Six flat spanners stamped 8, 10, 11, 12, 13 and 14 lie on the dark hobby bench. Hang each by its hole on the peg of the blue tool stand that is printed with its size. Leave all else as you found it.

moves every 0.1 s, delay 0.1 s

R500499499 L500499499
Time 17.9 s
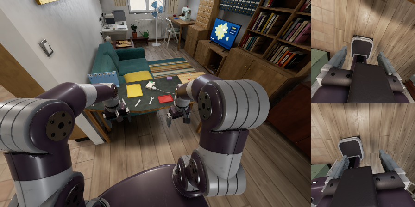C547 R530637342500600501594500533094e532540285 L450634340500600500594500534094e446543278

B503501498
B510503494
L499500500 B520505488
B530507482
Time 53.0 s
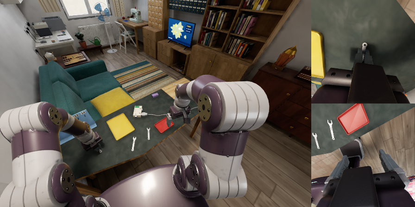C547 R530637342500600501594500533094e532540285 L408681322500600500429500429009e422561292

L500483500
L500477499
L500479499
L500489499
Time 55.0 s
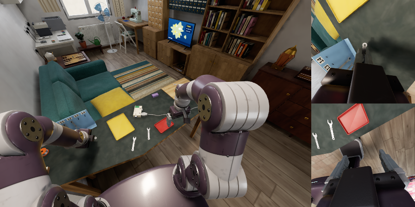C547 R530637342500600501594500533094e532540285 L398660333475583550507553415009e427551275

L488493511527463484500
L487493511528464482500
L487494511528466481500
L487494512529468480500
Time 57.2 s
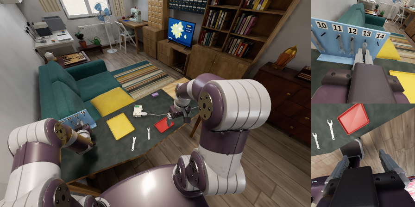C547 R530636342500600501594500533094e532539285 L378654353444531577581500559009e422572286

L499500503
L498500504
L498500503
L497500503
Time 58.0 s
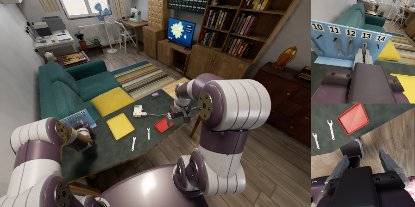C547 R530636342500600501594500533094e532539285 L376654356444531577581500559009e421573287

L498499504500500500517
L499500502
hold
hold
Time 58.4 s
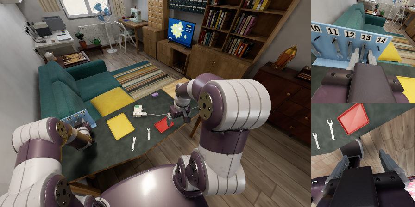C547 R530636342500600501594500533094e532539285 L375655358444531577581500559026e421573288

hold
hold
hold
hold
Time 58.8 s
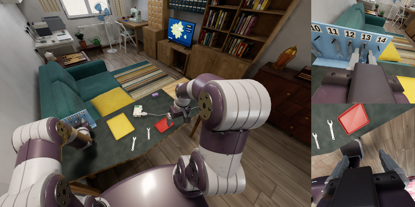C547 R530636342500600501594500533094e532539285 L375655358444531577581500559026e421573288

L507498494498501502500
L514498488494504504500
L523498485483511512500
L530499484473519520504
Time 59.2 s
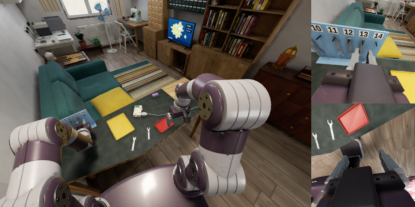C547 R530636342500600500594500533094e532539285 L381654354447536577584514552026e423570285

L535501485469525524500
L537502486468528525507
L537503487469530525500
L538503487471532524504
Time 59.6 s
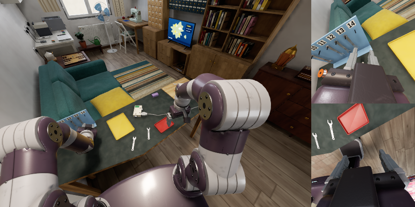C547 R530636342500600500594500533094e532539285 L396655348460553575581559501035e429561279

L538503488473535524500
L537504488475536523500
L537505489476538523500
L537505489478539522504
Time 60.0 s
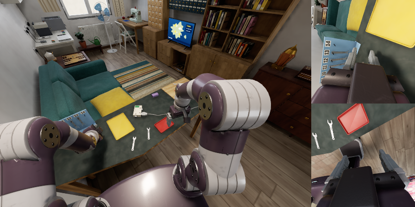C547 R530636342500600501594500533094e532539285 L411657343476569568542571443039e434554275

L540505488479540519500
L544506486479539516500
L552508484477533508500
L558510483476527502500e516492509
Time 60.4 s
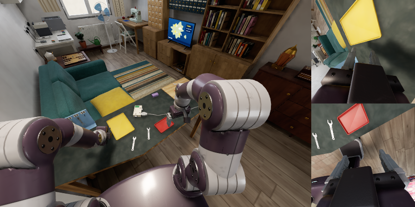C547 R530636342500600501594500533094e532539285 L430660337492585553487552415043e440550273

L555511483477530504500e517497512
L549512485480536507500e517503513
L543511487483543510500e517507513
L536510489486547510500e515507515
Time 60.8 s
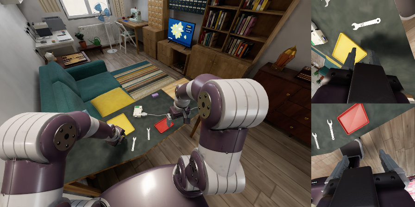C547 R530637342500600501594500533094e532539286 L450666331501596526440522423043e446552278

L528511491487548508500e513509517
L524512492487548506500e513511518
L519513493488543505500e512512518
L514513494490536503500e511513517
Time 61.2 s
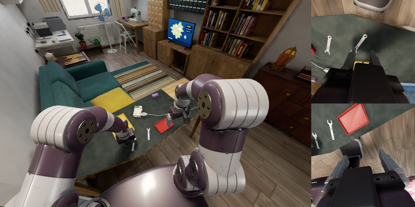C547 R530638342500600501594500533094e532539286 L460672327501600507403502476043e452556285

L508512496494524501500e507511513
L504510497497513500500e504508509
L501506498499505500500e502504505
L500501499e501502502
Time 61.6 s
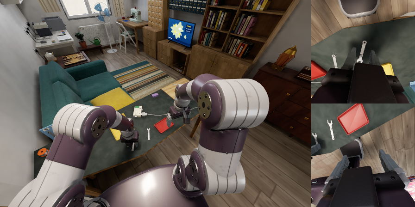C547 R530638342500600501594500533094e532539286 L463676326500600500400500500043e454560289

Le500500500
hold
hold
L500504500500499500493
L500509502500498500485
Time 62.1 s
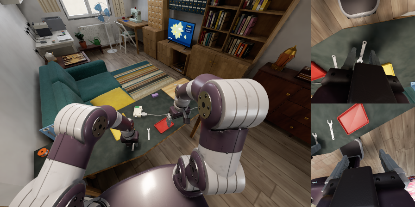C547 R530638342500600501594500533094e532539286 L463677326500600500400500499035e454560290

L500510501500498500500
L500508500500499500493
L500505500
L500503499
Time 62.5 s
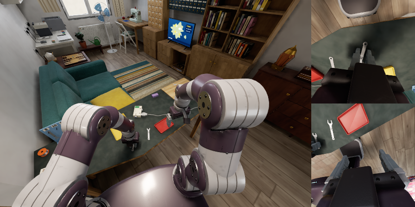C547 R530638342500600501594500533094e532539286 L463681327500600500400500498021e455563292

hold
hold
L499500499
L499500499500500500480
hold
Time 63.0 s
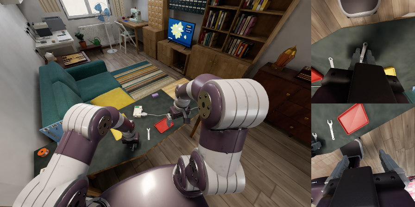C547 R530638342500600501594500533094e532539286 L463681327500600500400500498016e455563293

hold
hold
L500497499
L500491499
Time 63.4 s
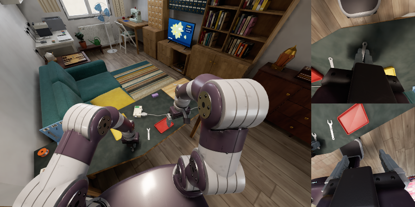C547 R530638342500600501594500533094e532539286 L463681327500600500400500497009e455563292

L500483499
L500476499
L500479499
L499490499
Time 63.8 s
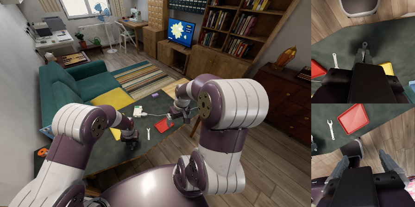C547 R530638342500600501594500533094e532539286 L463673327500600500400500498009e454558288

L499497500
hold
hold
L499495500503492499500
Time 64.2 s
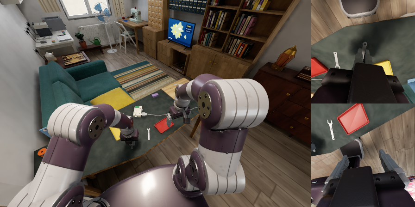C547 R530638342500600501594500533094e532539286 L463672327500600500400500498009e454558288

L497490500506482498500
L489486500509469496500
L481484500511458495500
L471484500514454493500
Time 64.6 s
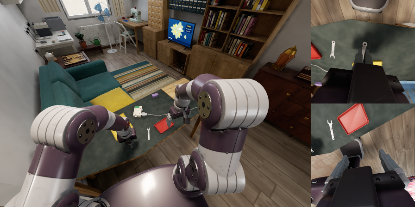C547 R530638342500600500594500533094e532539286 L458667327503599513410508456009e450553280

L461485501516455493500
L449487500519464495500
Re500501500 L441488500521471497500e480492479
Re500502499 L439489500521467496500e481493491
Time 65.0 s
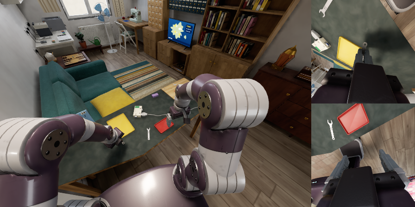C547 R530638342500600500594500533094e532540286 L439661328498591540448534421009e442548271

L439491500519461493500e481499495
L443493500519456489500e483504497
L449495499519455485500e484507500
L451495499521456482500e483507504
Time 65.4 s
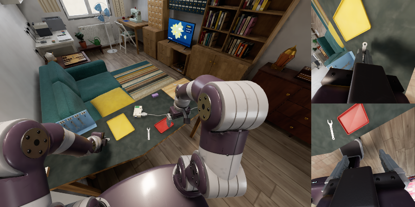C547 R530637342500600501594500533094e532540285 L416658329483579559508560421009e435548269

L451496500522457481500
L450496501524459480500
L449496501526461479500
L448496501529463478500
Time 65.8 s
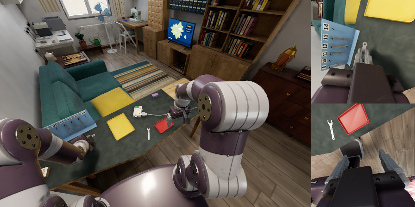C547 R530637342500600501594500533094e532540285 L395656329467565569565568467009e425553272

L448497501530465477500
L447497502532467476500
L448497503533470476500
L452499505533475477500
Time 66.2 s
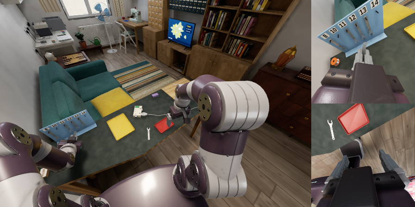C547 R530637342500600501594500533094e532540285 L372655330452546575587539531009e412562275

L457499506531479480500
L467500505523485485500
L477500505516491490500
L485500505508495495500
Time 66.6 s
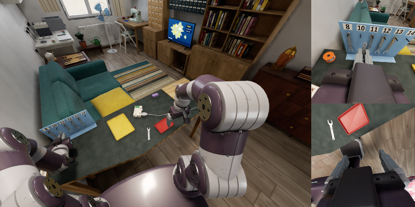C547 R530637342500600501594500533094e532540285 L358655333444532577581502558009e404570277

L490501505
L494501504
L496500503
hold
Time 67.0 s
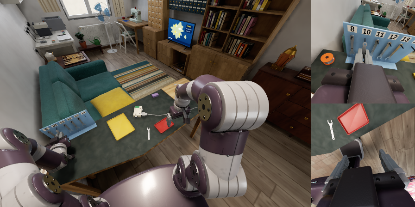C547 R530637342500600501594500533094e532540285 L354656335443531576580500560009e402572278

hold
L501499500501500500500
hold
hold
hold
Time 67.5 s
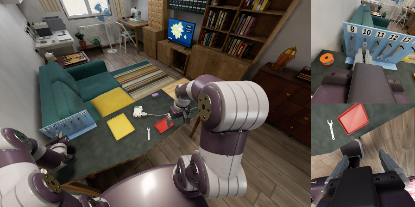C547 R530637342500600501594500533094e532540285 L354656335443531577580500560009e402572278

L500498500
L499497501
L498497503
L498499504
L498500504
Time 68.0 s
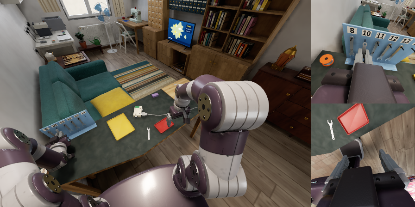C547 R530637342500600501594500533094e532540285 L353656336443530577580500560009e402572279

L497499503
L497499503
L497499503
L498499504
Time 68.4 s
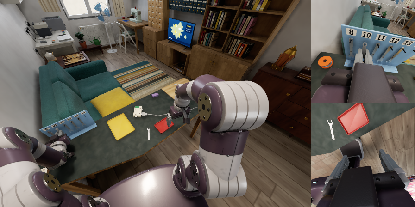C547 R530637342500600501594500533094e532540285 L352656338443530577580500560009e401573279

L498500504
L498500503500500500517
hold
hold
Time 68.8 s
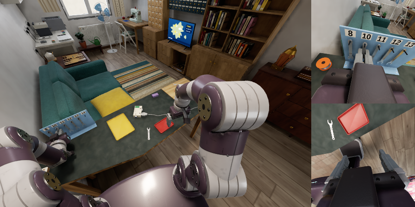C547 R530637342500600501594500533094e532540285 L351656340443531577580500560026e401573280

L501499499
hold
hold
hold
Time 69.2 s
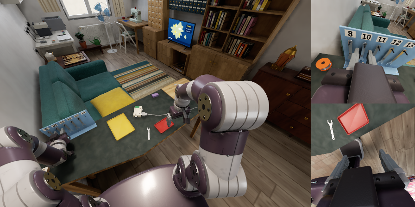C547 R530637342500600501594500533094e532540285 L351656340443531577580500560026e401573280

L509498495497502502500
L520497492493504504500
L537498492482511511500
L551500494471519519506
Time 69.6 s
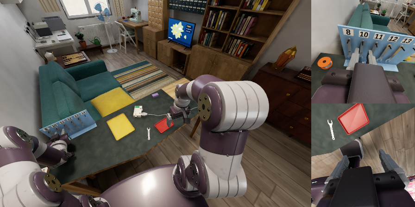C547 R531637342500600501594500533094e532540285 L357656338445534576583508556026e406569279

L560502497467526523500
L564503500467530523504
L565503502468532522500
L566504503470535522504
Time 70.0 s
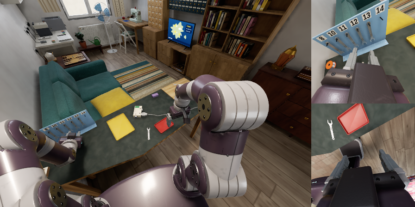C547 R530637342500600500594500533094e532540285 L382657337459554574584553508036e420558277

L565504504473538521500
L563504504475539520500
L562504504477541520500
L562505505479543519500
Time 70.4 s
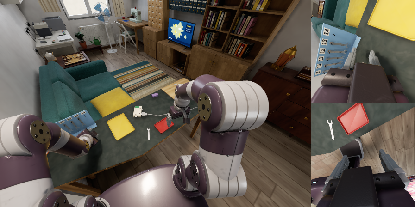C547 R530637342500600501594500533094e532540285 L409659339477571566550567445040e432552276

L563505505481543517500
L564506505482541513500
L565506505483533507500
L566507505484526502500
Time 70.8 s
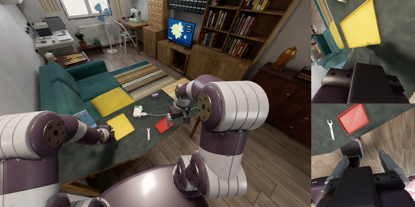C547 R530637342500600501594500533094e532540285 L435661341495585553492552415040e442551278

L567508505484526502500
L567508506484530506500
L564508505485538509500
L556509504487546510500
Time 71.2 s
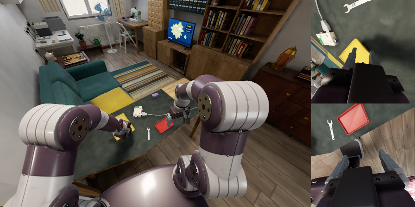C547 R530637342500600501594500533094e532540285 L462665343504595531454529416040e453554286

L549511503488549510500
L544512503488549509500
L536514502488544507500
L527514501490537505500
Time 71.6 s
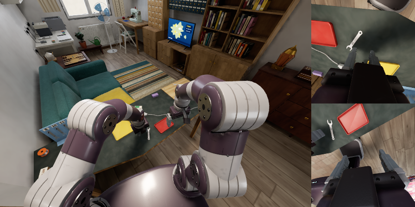C547 R530637342500600501594500533094e532540285 L482670344503600509407506464040e464563295

L516513500493525503500
L507511499496513501500
L503506499499505499500
hold
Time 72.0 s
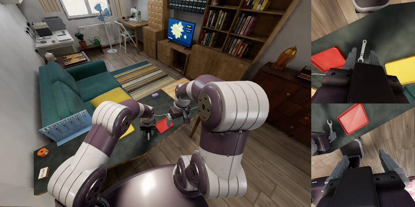C547 R530637342500600501594500533094e532540285 L488676345499600499400499495040e468569299

hold
L499499499500500500500
hold
hold
hold
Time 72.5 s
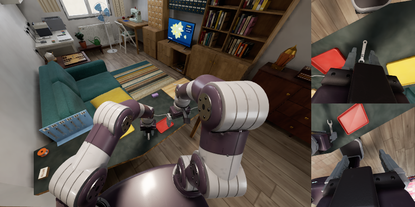C547 R530637342500600500594500533094e532540285 L488676345500600499400500495040e468569299

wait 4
L498504499501499500494
L497509499501498500486
L498510499
L499508499500499500479
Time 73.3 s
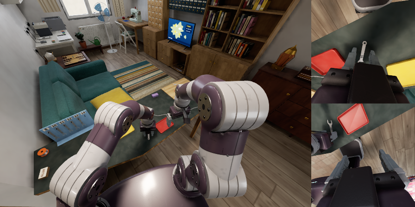C547 R530637342500600501594500533094e532540285 L487679345500600500400500493040e468571300

L500506499
L500504499
hold
L499500499500500500481
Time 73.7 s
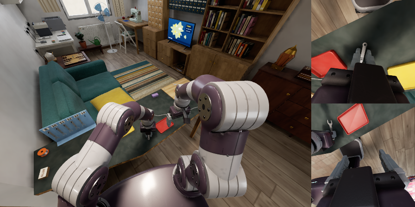C547 R530637342500600501594500533094e532540285 L487681345500600500400500493019e469572301

hold
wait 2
L499499499
L499494499
L499486499
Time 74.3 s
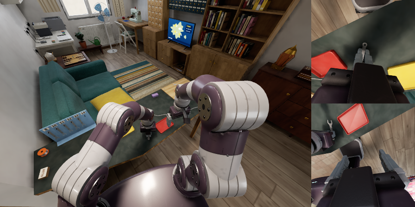C547 R530637342500600500594500533094e532540285 L487681345500600500400500493009e468572301

L499479499
L499477498
L500484499
L500493499500500500500
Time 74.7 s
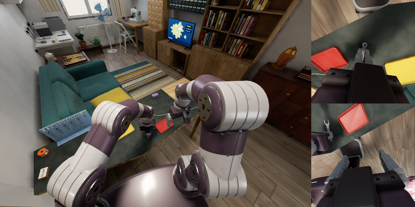C547 R530637342500600500594500533094e532540285 L487673345500600500400500493009e467567298

hold
hold
L498492500503492499500
L496484501506483497500
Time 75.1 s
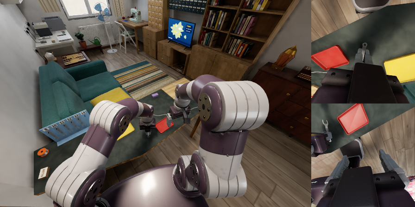C547 R530637342500600500594500533094e532540285 L487672345500600500400500491009e467565297

L489478500509471494500
L480476501511460491500
L473477501512454489500
L468481502512453488500
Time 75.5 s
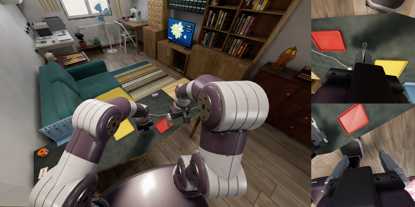C547 R530637342500600500594500533094e532540285 L481663346507598517417515447009e459556288

L461484502513456487500
L453485503515460487500
L445487504518468489500e477488480
L439489504521473492500e478492485
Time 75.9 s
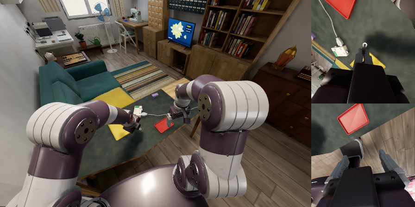C547 R530637342500600500594500533094e532540285 L464656348509591542468542415009e449549279

L440491504519469490500e480497491
L444494504517462485500e483502496
L450496504516458481500e487505502
L453496504516458479500
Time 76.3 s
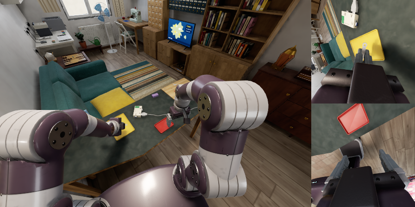C547 R530637342500600500594500533094e532540285 L440653350498575566519565426009e442549276

L454498503518458477500
L454498504519460477500
L453499504521461477500
L453500504523462477500
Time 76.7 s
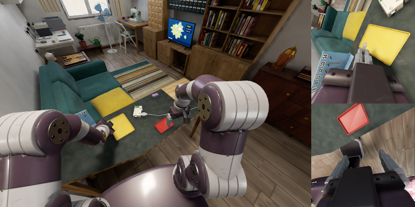C547 R530637342500600501594500533094e532540285 L421651352478561577575561473009e437554280

L452500505526464477500
L453501506527466478500
L456503506527471479500
L460503507527475481500
